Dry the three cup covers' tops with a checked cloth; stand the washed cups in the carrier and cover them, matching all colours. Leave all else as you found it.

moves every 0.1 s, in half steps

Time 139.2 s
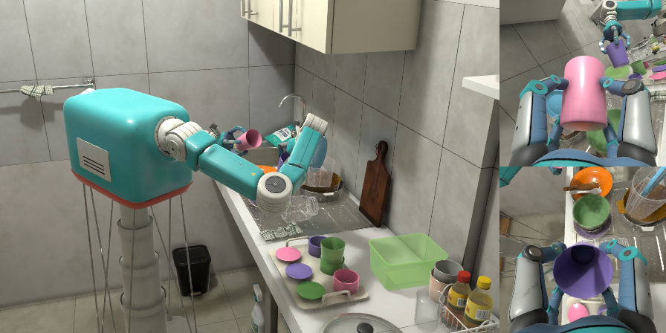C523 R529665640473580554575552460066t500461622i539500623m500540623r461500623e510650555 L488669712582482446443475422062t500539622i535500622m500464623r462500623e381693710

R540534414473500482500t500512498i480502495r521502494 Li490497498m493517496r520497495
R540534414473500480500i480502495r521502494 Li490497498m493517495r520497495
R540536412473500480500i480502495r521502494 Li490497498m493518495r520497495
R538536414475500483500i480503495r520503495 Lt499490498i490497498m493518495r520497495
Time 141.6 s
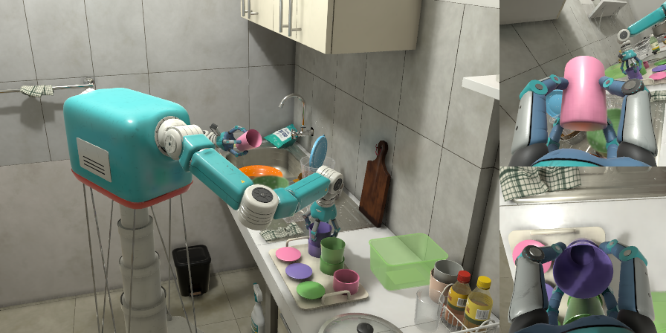C523 R550708603496598521584515448069t500460623i541500623m500542623r460500623e499653543 L488669712582482446443475422062t500539622i535500622m500464623r462500623e381693710

Rt500498500i502500500m500502500r498500500 Li491497498m493519495r520497495
Rt500497500i503500500m500503500r497500500 Lt499491498i491497498m493519494r520497494
Rt500496500i504500500m500504500r496500500 Lt499491498i491497498m493519494r520497494
Rt500495500i505500500m500505500r494500500 Li491497498m493519495r520497495
Rm500503500 Li491497498m493517496r519497495
Rr497500500 Li491497498m493517496r519497495
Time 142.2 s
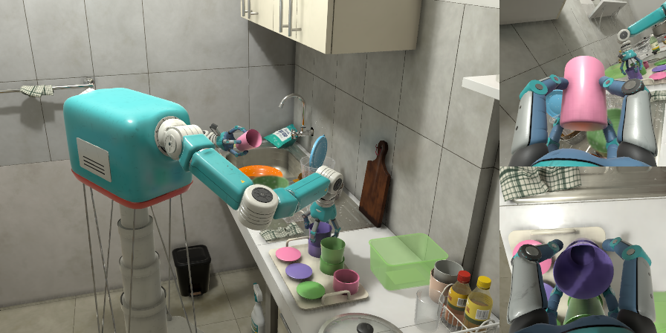C523 R550708603496598521584515448080t500454623i546500623m500547623r454500623e499654543 L488669712582482446443475422062t500539622i535500622m500464623r462500623e381693710

Li491497498m493518495r520497495
Li491497498m493519494r520497494
Li491497498m493519494r520497494
Li491497498m493518495r520497495
Li491497498m493517496r519497495
Li491497498m493517496r519497495
R498494498t500496500i504500500m500504500r496500500 Li491497498m493518495r520497494
R498472498t500493500i507500500m500507500r493500500 Li491497498m493519494r520497494
R498444502 Li491497498m493519494r520497494
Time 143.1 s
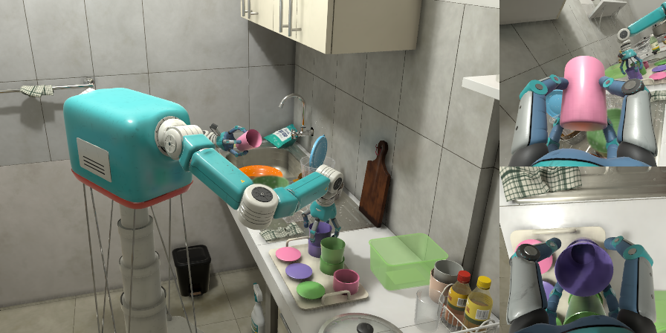C523 R550706602496598521584515448086t500450623i550500623m500550623r450500623e499652542 L488669712582482446443475422062t500539622i535500622m500464623r462500623e381693710

R493422513504500503500 Li491497498m493518495r519497495
R485414525507500505500 Li491497498m493517496r519497495
R472426547515500507500 Li491497498m493517495r519497494
R462444568520500510500 Li491497498m493518495r520497494
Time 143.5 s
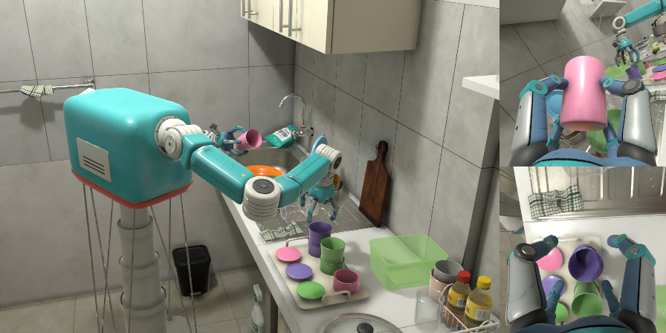C523 R547690609493596527584520449093t500447623i553500623m500553623r447500623e501647542 L488669712582482446443475422062t500539622i535500622m500464623r462500623e381693710

R456452577524500513500 Li491497498m493519494r520497494
R456452579524500513500 Li491497498m493518495r520497495
R456452579524500513500 Li491497498m493518495r519497495
R456454577524500513500 Li491497498m493517495r519497494
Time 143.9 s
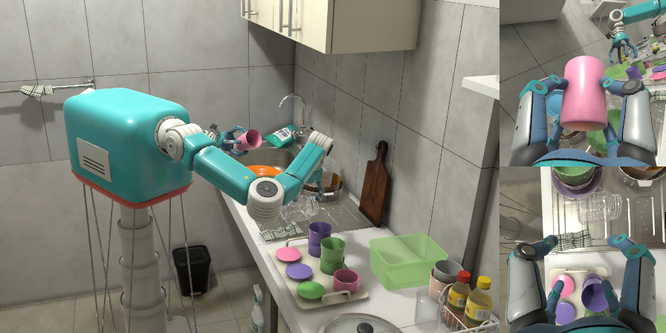C523 R537679627485589544581537454094t500447623i553500623m500553623r447500623e504651547 L488669712582482446443475422062t500539622i535500622m500464622r462500623e381693710

R456454577524500513500 Li491497498m493517495r520497494
R456454577524500513500 Li491497498m493518495r520497494
R456454579524500513500 Li491497498m493519495r520497495
R456454579524500513500 Lt499491499i491497498m493518495r520497495
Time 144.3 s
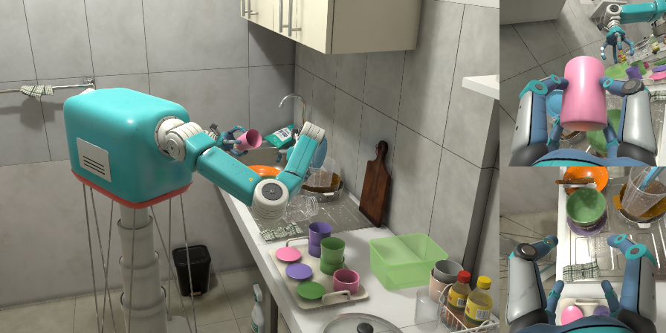C523 R528669645476578559576552462094t500447623i553500623m500553623r447500623e508655555 L488669712582482446443475422062t500539622i535500622m500464622r462500623e381693710

R456454577526500511500e513532549 Lt499491499i491497498m493518495r520497495
R456454577524500511500 Li491496498m493518495r520497495
R454454576524500513500 Lt499491498i491496498m493519495r520497495
R456454577524500513500 Lt499491498i491496498m493519495r520497494
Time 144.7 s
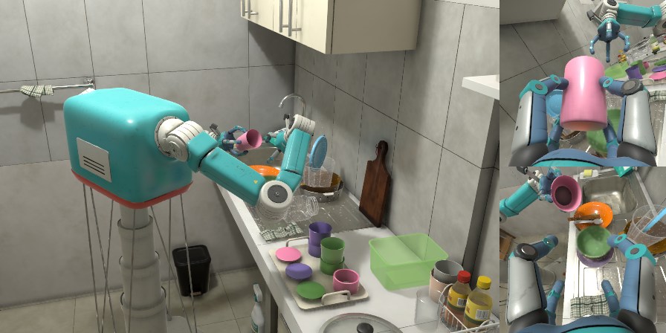C523 R518659663470563572571565473094t500447623i553500623m500553623r447500623e511661566 L488669712582482446443475422062t500539623i535500622m500464622r462500623e381693710

R456456579524500513500 Lt499491498i491496498m493518495r520497494
R453462580524500511500 Lt499491498i491496498m493518495r520497494
R453478582520500510500 Lt499491498i491496498m493518495r520497495
R455496581516500509500 Lt499491498i491496498m493518495r520496495
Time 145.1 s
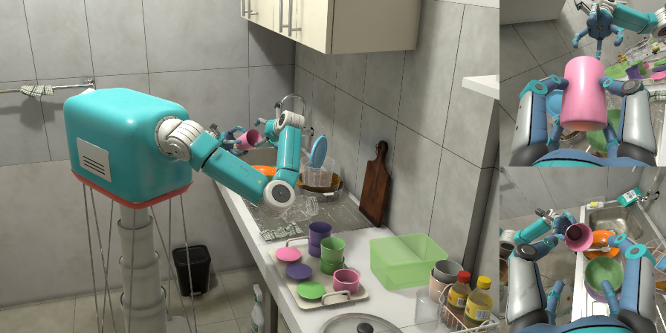C523 R508652681465547581565574485094t500447623i553500623m500553623r447500623e512666580 L488669712582482446443475422062t500539623i535500622m500464622r462500623e381693710

R462512566 Lt499491498i491496498m493518495r520496495
R473520545506500501500 Lt499491498i491496498m493518495r520496495
R487514524 Lt499491498i491496498m493518495r520496494
Lt499491498i491496498m493518495r520496494
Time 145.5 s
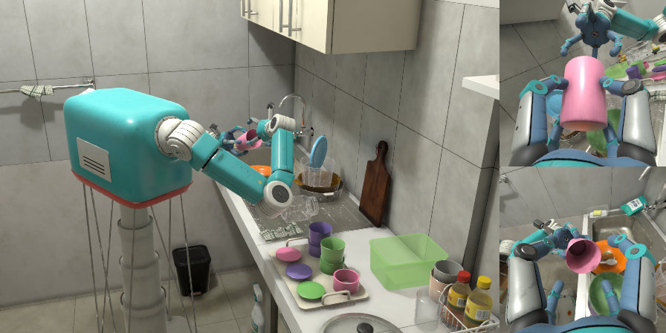C523 R502655693464542583563577489094t500447623i553500623m500553623r447500623e511671588 L488669712582482446443475422062t500539622i535500622m500464622r462500623e381693710

R498498498 Lt499491498i491496498m493518495r520496494
Lt499491498i491496498m493518495r520496495
R498498500500500502500 Lt499491498i491496498m493518495r520496495
R499504506500498508500 Lt499491498i491496498m493518495r520496495
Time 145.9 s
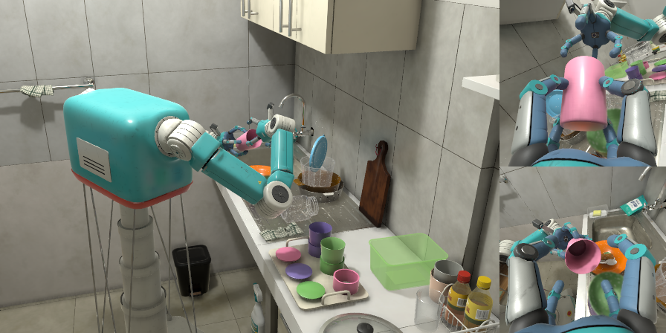C523 R502655693464542583563577489094t500447623i553500623m500553623r447500623e511671588 L488669712582482446443475422062t500539622i535500622m500464622r462500623e381693710

R498512512501494515500 Lt499491498i491496498m493518495r520496495
R495518517502490521500 Lt499491498i491496498m493518495r520496494
R494524521501490525500t500504500i496500500m500496500r504500500 Lt499491498i491496498m493518495r520496494
R487526526502492523500t500507500i493500500m500494500r507500500 Lt499491498i491496498m493518495r520496494
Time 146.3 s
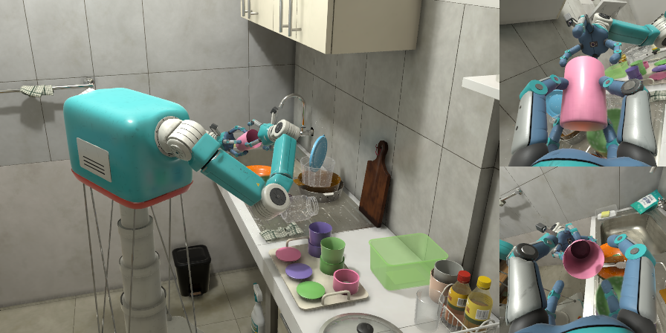C523 R501660696453535581551586493093t500447623i553500623m500553623r447500623e508675592 L488669712582482446443475422062t500539622i535500622m500464622r462500623e381693710

R480526529501494516500t500503500i497500500m500497500r503500500 Lt499491498i491496498m493518495r520496495
R478522530t500504500i494500500m500494500r506500500 Lt499491498i491496498m493518495r520496495
R476518526t500499500i501500500m500501500r499500500 Lt499491498i491496498m493518495r520496495
R485510515500500500500m500501500 Lt499491498i491496498m493518495r520496495
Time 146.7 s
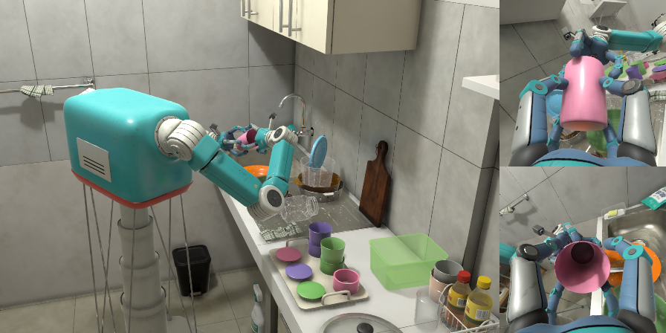C523 R496665703448531580545589495082t500452623i547500623m500548623r452500623e505679597 L488669712582482446443475422062t500539622i535500622m500464622r462500623e381693710

Lt499491498i491496498m493518495r520496494
Lt499491498i491496498m493518495r520496494
Rt500504500i495500500m500496500r505500500 Lt499491498i491496498m493518495r520496494
Rt500512500i488500500m500488500r512500500 Lt499491498i491496498m493518495r520496495
Ri488500500r512500500 Lt499491498i491496498m493518495r520496495
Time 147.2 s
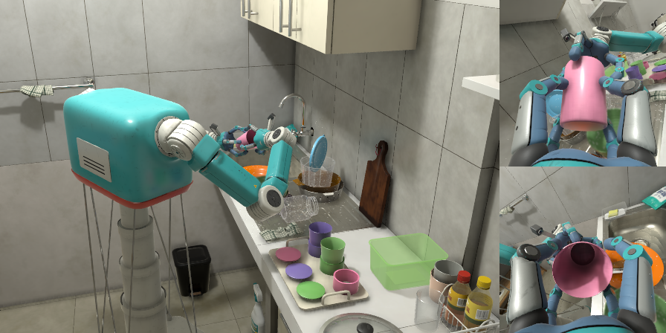C523 R495666704448531580544589495078t500455623i545500623m500546623r455500623e505679598 L488669712582482446443475422062t500539622i535500622m500464622r462500623e381693710

Rt500512500i488500500m500488500r512500500 Lt499491498i491496498m493518495r520496495
Rt500502500i497500500m500497500r503500500 Lt499491498i492496498m493518495r520496495
Rt500507499i489500498m500489498r510500498 Lt499491498i492496498m493518495r520496495
Rt500513497i480500495m500480495r519500495 Lt499491498i492496499m493518495r520496495
Rt500516496i478500494m500478494r521500494 Lt499491498i492496499m493518495r520496495
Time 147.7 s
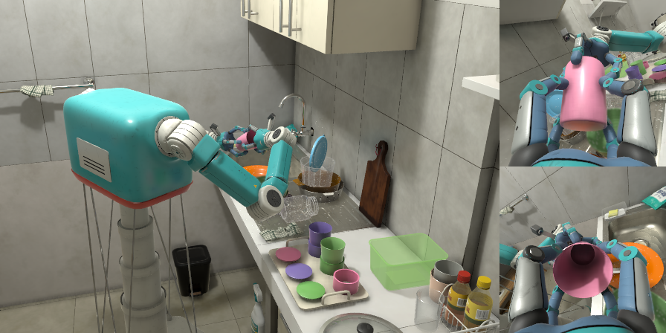C523 R495666704448531580544589495066t500460623i540500623m500540623r461500623e505679598 L488669712582482446443475422062t500539622i535500622m500464622r462500623e381693710

Lt499491498i492496498m493518495r520496494
Lt499491498i492496498m493519494r521496494
Lt499491498i492496498m493519494r521496494
Lt499491498i492496498m493519495r520496495
Lt499491498i492496498m493517495r519496495
Lt499493499i494497499m495513497r515497497
Lt500498499i498499499m498505499r505499499
Rt500513497i480500495m500480495r518500496 Lt500501500i501500500m500499500r499500500
Lt500502500i502500500m500498500r498500500
Lt500503500i503500500m500497500r497500500
Lt500504500i505500500m500496500r497500500
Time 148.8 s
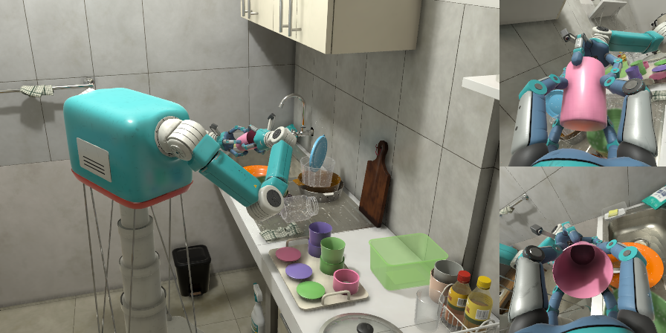C523 R495666704448531580544589495065t500461623i539500623m500539623r462500623e505679598 L488669712582482446443476422067t500542622i537500622m500461623r459500623e381693710

Lt500505500i507500500m500493500r495500500
Lt500503501i507500501r496500500
hold
Lr499500500
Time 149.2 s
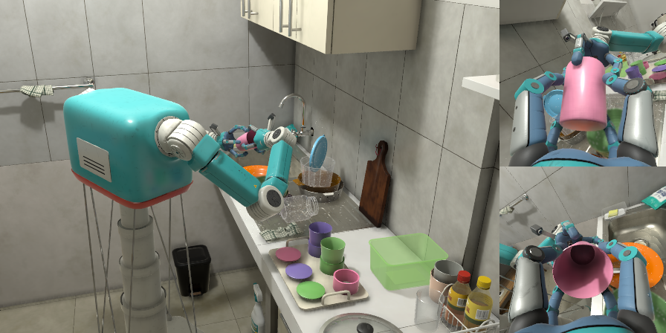C523 R495666704448531580544589495065t500461623i539500623m500539623r461500623e505679598 L488669712582482446443475422077t500545623i544500623m500455623r455500623e381693710

R501494496 Lt500503500i505500500m500496500r496500500
R512482480 Lt500506500i507500500m500493501r493500500
R524470462 L498498500t500504500i504500500m500496501r496500500
R531464445498498498500 L491504506t500510500i510500500m500490500r490500500
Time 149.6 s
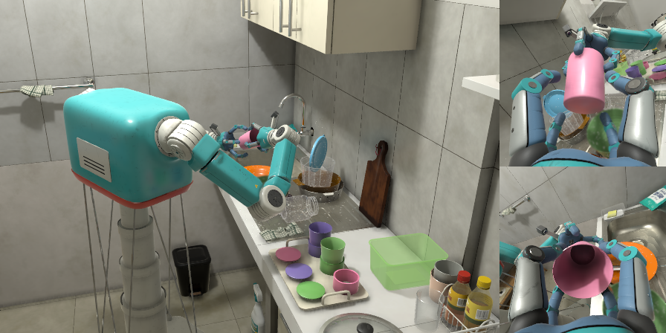C523 R498662700448531580544589495065t500461623i539500623m500539623r461500623e506677595 L488669712582481446443475422086t500550623i549500623m500450623r450500623e381693710

R536466432497498495500e513482456 L480510516t500512500i512500500m500489500r488500500
R538482420491500492500 L475510522i511500500m500490500
R538498410486500489500 L473508521
R540506404484500487500 L464506525
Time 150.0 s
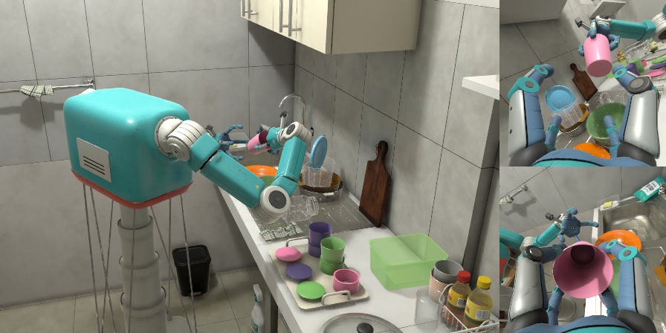C523 R508659680451541577551585488065t500461623i539500623m500539623r461500623e509672582 L483672717582482446443475422109t500561623i561500623m500439624r439500623e377695711

R538508404484500487500 L453504531
R537508405484500487500 L446500534
R537508405482500486500 L446498534
R537508405482500486500 L446498534e467508510
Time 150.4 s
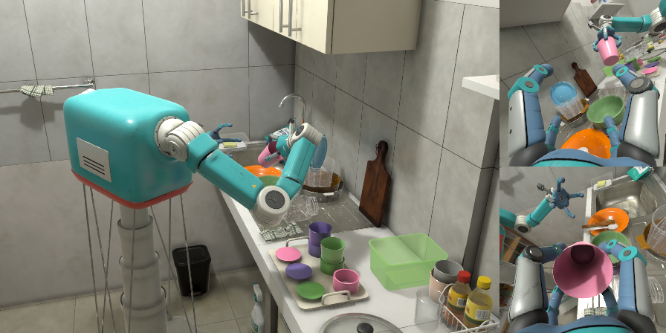C523 R517662658456555571559577477065t500461623i539500623m500539623r461500623e508665566 L471672725582482446443475422109t500562623i561500623m500439624r439500623e369697714

R539510406485498485500 L446496534e468506508
R539510408485498485500 L451496531e469504510
R537508407482500486500 L458498526e473504511
R537508405482500486500 L475498515e485502505
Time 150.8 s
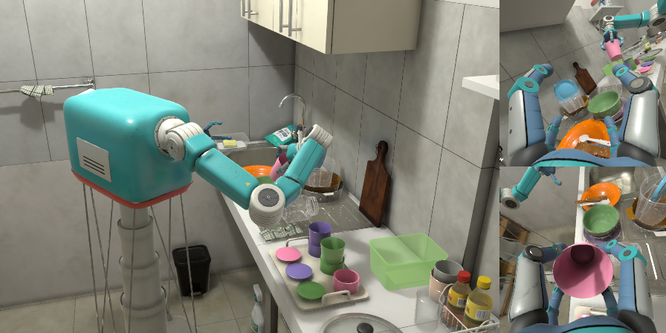C523 R526665637462568563567567468065t500461623i539500623m500539623r461500623e505658553 L461672731582482446443475422109t500562623i561500623m500439624r439500623e362698716

R539508406484500487500
R539510406484500487500e479478461
R539510408482500486500e480480465 L500498500
R539508408482500486500e480474465
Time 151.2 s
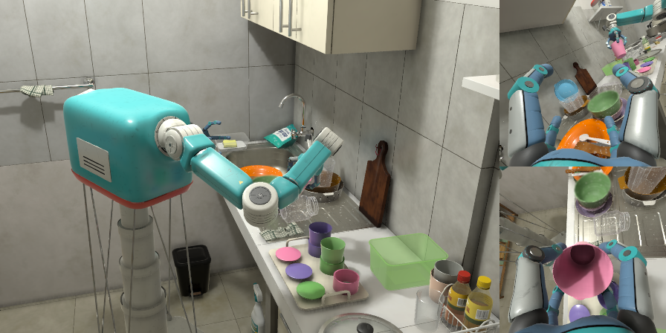C523 R535667616470579554574555461065t500461623i539500623m500539623r461500623e500652544 L461672731582482446443475422109t500562623i561500623m500439624r439500623e362698716

R537508405482500486500e480456459
R537510405483500484500e481456464
R537510407483500484500e478454465
R539510408484500487500e480456469
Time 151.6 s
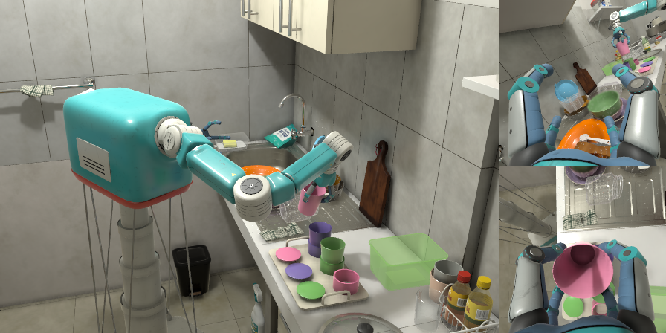C523 R543670595479588543579541455065t500461623i539500623m500539623r461500623e495643536 L461672731582482446443476422109t500562623i561500623m500439624r439500623e362698716

R539508406484500487500e484470478
R537508405482500486500
R537510405482500486500
R539510408483500484500
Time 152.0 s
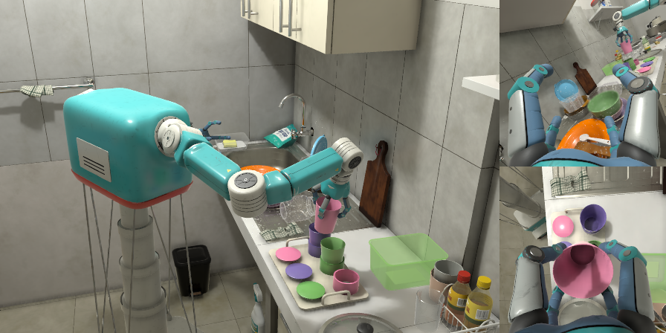C523 R552673573488594532582527451065t500461623i539500623m500539623r461500623e492638532 L461672731582482446443476422109t500562623i561500623m500439624r439500623e362698716

R539512408483500484500
R539518408486500489500
R536526413489500492500
R530530431493500495500
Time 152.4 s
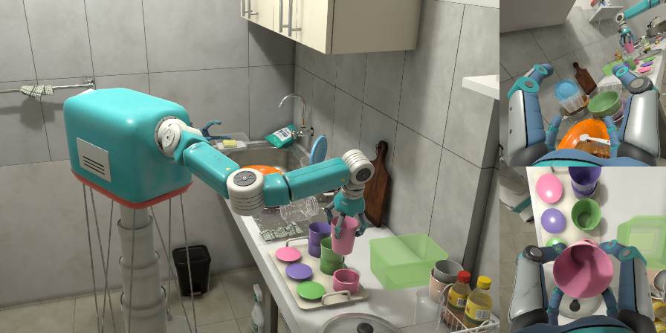C523 R560678554496597523584516449065t500461623i539500623m500539623r461500623e492636531 L461672731582482446443476422109t500562623i561500623m500439624r439500623e362698716

R522528449
R511516474498500498500
hold
hold
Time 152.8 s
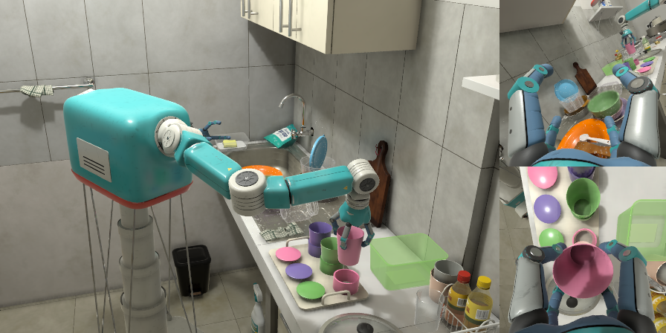C523 R563681549497597522585515449065t500461623i539500623m500539623r461500623e493637532 L461672731582482446443476422109t500562623i561500623m500439624r439500623e362698716

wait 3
R500498500
hold
R500498500
hold
hold
R501518515
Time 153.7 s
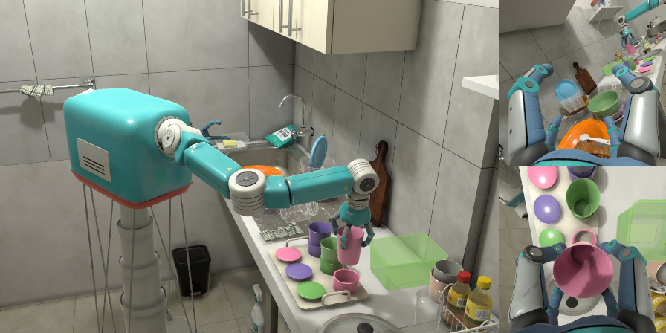C523 R563681549497597522584515449065t500461623i539500623m500539623r461500623e493637532 L461672731582482446443476422109t500562623i561500623m500439624r439500623e362698716

R502538529498500500500
R503548525
R501552515e505520507
R499554506e501518504
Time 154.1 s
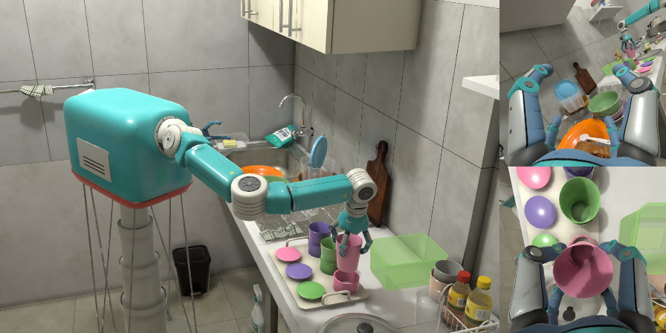C523 R563690554497598521585514448065t500461623i539500623m500539623r461500623e493642533 L461672731582482446443476422109t500562623i561500623m500439624r439500623e362698716

R500554502i481500495m501481495e499524506
R500550500
R500544500
R500540500
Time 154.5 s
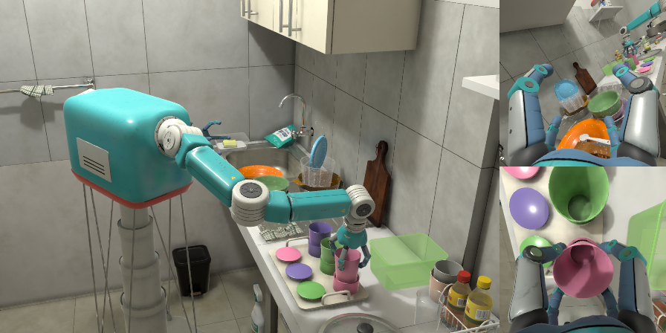C523 R563702554497598521584514448065t500461623i539500623m500539623r461500623e493647535 L461672731582482446443475422109t500562623i561500623m500439624r439500623e362698716

R498534500t500509498i485500497m501485497r514500497
R498518498t500503499i495500499m500495499r505500499
Rt500499500i501500500m500501500r499500500
Rt500498500i502500500m500502500r498500500
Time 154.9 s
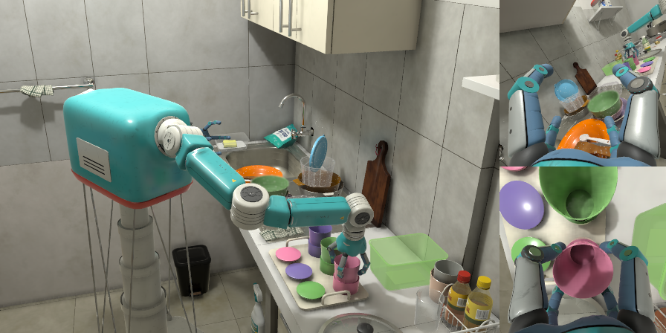C523 R563708554497598521585514448068t500459623i541500623m500541623r460500623e493649536 L461672731582482446443476422109t500562623i561500623m500439624r439500623e362698716

Rt500497500i503500500m500503500r497500500
Rt500496500i504500500m500504500r496500500
Rt500495500i506500500m500506500r494500500
R500498500i504500500m500504500
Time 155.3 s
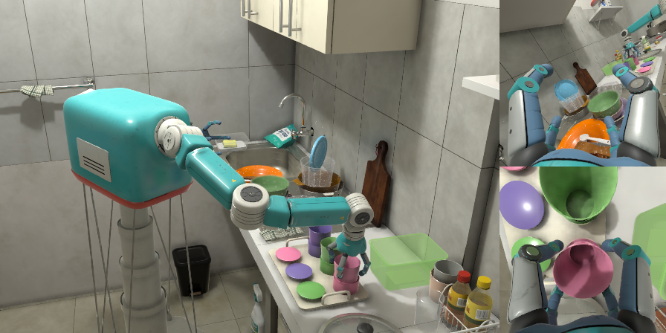C523 R563708554497598521585514448077t500455623i545500623m500545623r455500623e493649536 L461672731582482446443476422109t500562623i561500623m500439624r439500623e362698716

hold
Ri501500500m500501500
hold
R498498500
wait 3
R500474500t500492500i508500500m500508500r492500500
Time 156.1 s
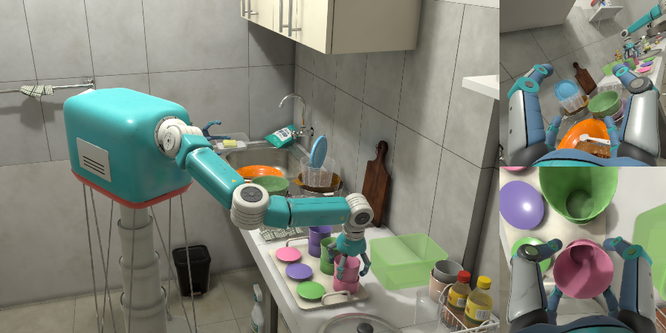C523 R563708554497598521584514448080t500453623i547500623m500547623r453500623e493649536 L461672731582482446443476422109t500562623i561500623m500439624r439500623e362698716

R498448500t500491500
R489428496498498500500i507500500m500507500
R475424491494492499500
R449448488488484498500
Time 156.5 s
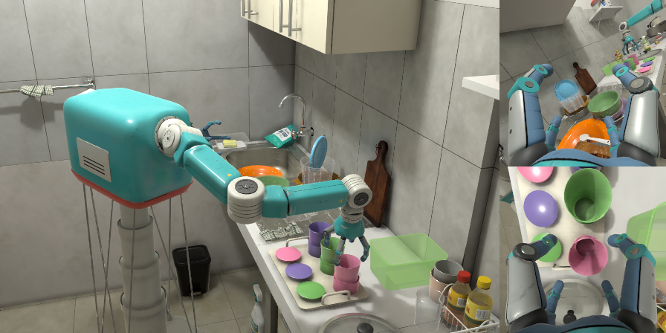C523 R560693553497598518587511452096t500445623i554500623m500554623r446500623e491643532 L461672731582482446443476422109t500562623i561500623m500439624r439500623e362698716

R426480483485478495500
R414498479483474495500
R416508479481474494500
R432532484485478495500
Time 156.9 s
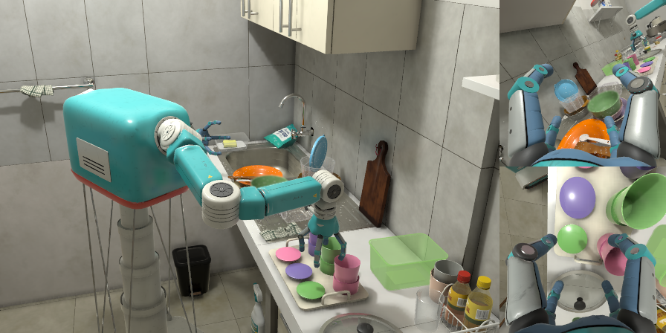C523 R544693549499600505594503466097t500445623i555500623m500555623r446500623e476640522 L461672731582482446443476422109t500562623i561500623m500439624r439500623e362698716

R449556488490484498500
R471562492494492499500
R490552498
R500528502
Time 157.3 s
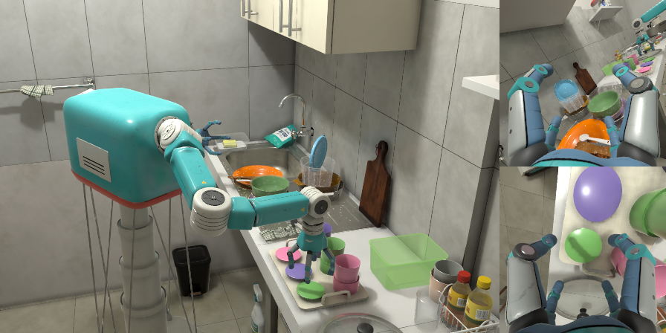C523 R536707547500600500596500473097t500445623i555500623m500555623r446500623e469645521 L461672731582482446443476422109t500562623i561500623m500439624r439500623e362698716

hold
R500498500
hold
R500502500t500501500
R502522498
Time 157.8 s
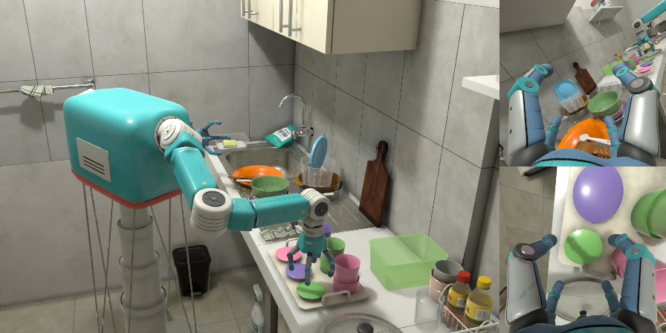C523 R537708547500600500596500473096t500445623i555500623m500555623r446500623e469645521 L461672731582482446443476422109t500562623i561500623m500439624r439500623e362698716

R502544498
R500550498
R500548500
R500544500
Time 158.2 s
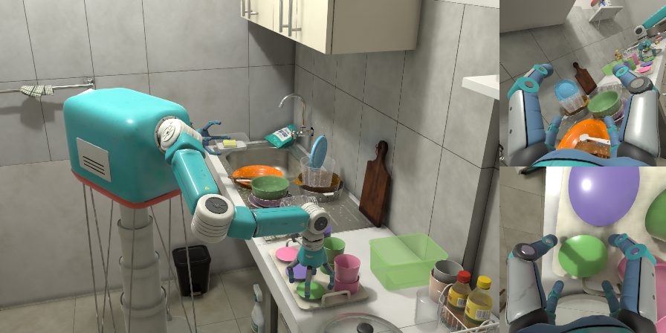C523 R537719547500600500596500473096t500446623i555500623m500555623r446500623e470650523 L461672731582482446443476422109t500562623i561500623m500439624r439500623e362698716

R500538500
R500522500
hold
hold
Rt500504500i496500500m500497500r505500500
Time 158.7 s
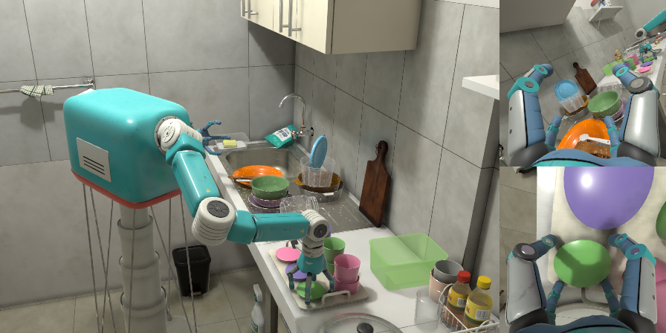C523 R537724547500600500596500473096t500446623i555500623m500555623r446500623e470653524 L461672731582482446443476422109t500562623i561500623m500439624r439500623e362698716

Rt500512500i488500500m500489500r513500500
Ri488500500m500489500
Rt500508500i490500500m500489500r506500500
Rt500494500i499500500m500499500r501500500
Rt500497501i494500500m500494500r507500500
Rt500499500i493500499m500494499r509500499
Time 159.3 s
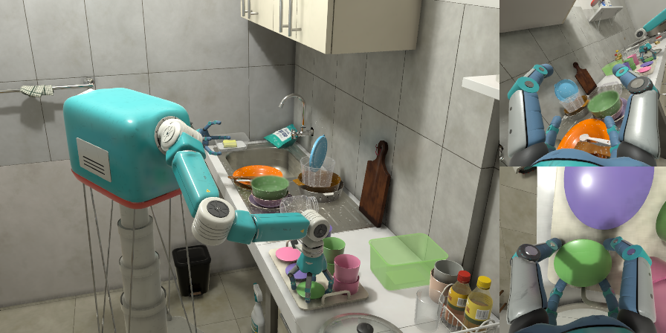C523 R537724547500600500596500473083t500451623i547500623m500547624r454500623e470653524 L461672731582482446443476422109t500562623i561500623m500439624r439500623e362698716

Rm500493499
Rr507500500
hold
hold
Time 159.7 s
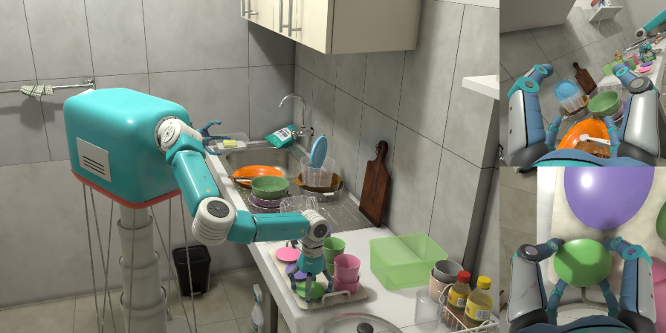C523 R537724547500600500596500473080t500452623i546500623m500545623r455500623e470653524 L461672731582482446443476422109t500562623i561500623m500439624r439500623e362698716

R500470500
R498438498i493500500
R498414500
R500400500e501448484
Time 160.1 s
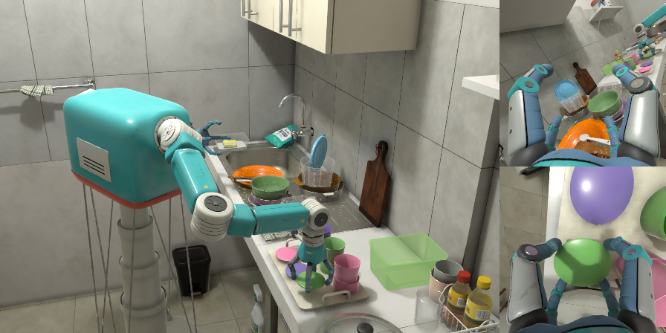C523 R537712547500600500596500473080t500452623i546500623m500545623r455500623e470648522 L461672731582482446443476422109t500562623i561500623m500439624r439500623e362698716

R505396507
R513402519
R531430547500504500500
R549464571500508500500
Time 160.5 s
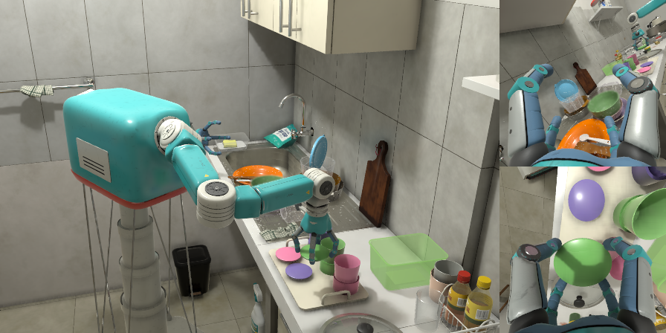C523 R540692552501600500596499472080t500452623i546500623m500545623r455500623e475639521 L461672731582481446443476422109t500562623i561500623m500439624r439500623e362699716

R557486583502508500500
R556494585502508500500
R547496571502506500500
R536496552500504500500
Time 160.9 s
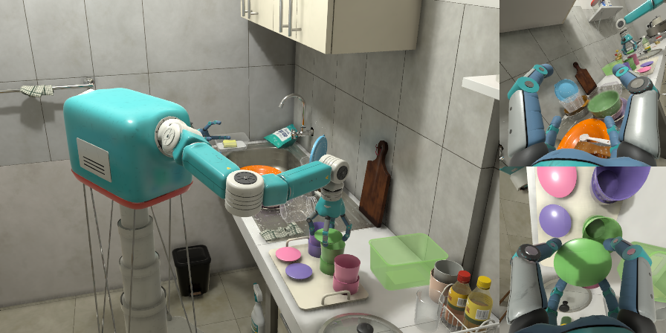C523 R553691570500600501594500466080t500452623i546500623m500545623r455500623e491636531 L461672731582482446443475422109t500562623i561500623m500439624r439500623e362699716

R519498528
R504498509502502498500
hold
hold
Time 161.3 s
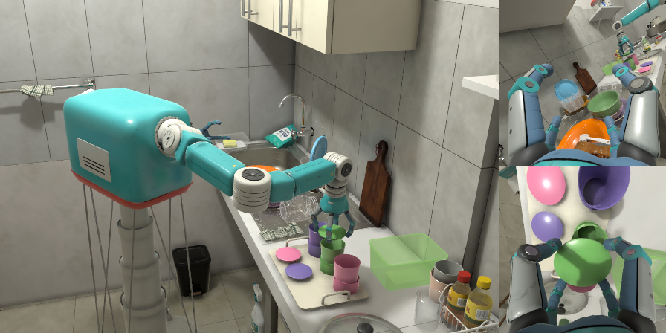C523 R555691574500600501594500465080t500452623i546500623m500545623r455500623e494636533 L461672731582482446443476422109t500562623i561500623m500439624r439500623e362699716

R504514511
R510528522
R510530520498500502500
R506526511
